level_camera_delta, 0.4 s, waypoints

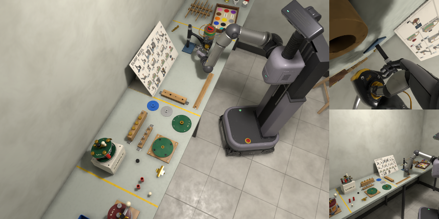R 278 1413 1313, 43 0 90, -90 9 43, 43, tips 16 10 105, 20 65 105, 6 66 105, -8 34 55. Base. Camera 1515, 0 87 50, 100 0 0

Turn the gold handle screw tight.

R486500506501500500488t487512498i500500500m500499500r500500500 B500500500
